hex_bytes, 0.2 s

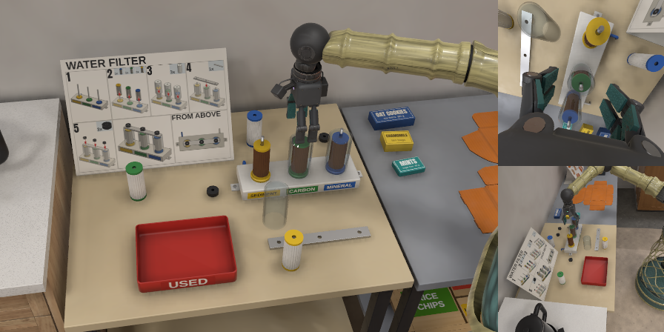R 148 938 1110, 0 100 0, -17 0 99, 83. Camera 1132, 2 70 72, 100 -2 0

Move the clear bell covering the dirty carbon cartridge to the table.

7CF80D8E1800800800413
